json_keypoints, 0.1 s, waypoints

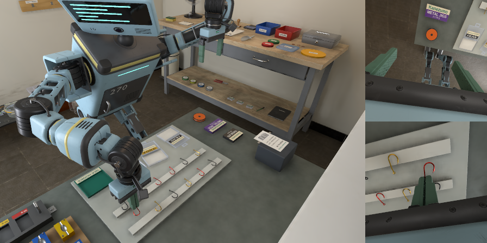R 624 -356 46, 1 1 -100, 1 -100 -1, 1. L 429 228 317, 0 0 -100, 0 -100 0, 110. Base. Camera 1045 -602 687, -56 60 -57, 72 69 2
{"right": {"points": [622.6, -357.0, 165.5, 623.6, -345.5, 45.6, 623.9, -366.9, 45.5]}, "left": {"points": [429.4, 227.7, 436.9, 429.4, 162.6, 317.0, 429.3, 292.6, 316.9]}, "base": [0.0, 0.0, 0.000]}

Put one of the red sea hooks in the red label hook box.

{"right": {"points": [547.7, -331.7, 166.4, 547.9, -319.2, 46.6, 547.9, -339.2, 46.2]}, "left": {"points": [429.0, 227.5, 437.3, 429.0, 162.5, 317.3, 428.9, 292.5, 317.3]}, "base": [-0.1, 0.0, 0.000]}
